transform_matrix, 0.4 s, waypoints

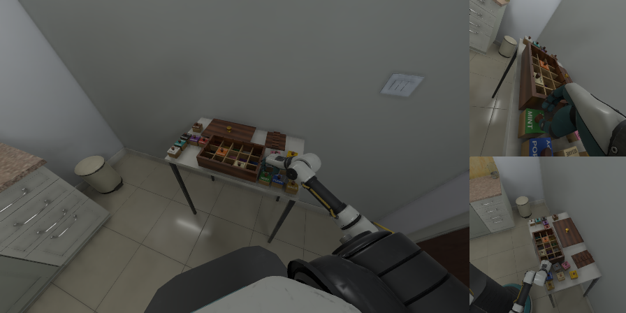R 448 -343 84, 21 9 -97, 90 38 22, 22, tips 14 28 124, 23 65 126, 7 66 125, -10 40 66, -22 39 60. Base. Camera 65 -33 699, 63 -23 -74, -35 -94 0
matrix: -0.395 0.895 0.206 0.448 0.919 0.385 0.087 -0.343 -0.001 0.224 -0.975 0.084; gripper: 0.022; thumb: 0.014 0.028 0.124; index: 0.023 0.065 0.126; middle: 0.007 0.066 0.125; ring: -0.010 0.040 0.066; little: -0.022 0.039 0.060
base: 0.000 0.000 0.000

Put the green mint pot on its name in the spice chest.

matrix: -0.393 0.896 0.206 0.448 0.920 0.383 0.086 -0.344 -0.002 0.223 -0.975 0.062; thumb: 0.015 0.028 0.124; little: -0.021 0.039 0.060
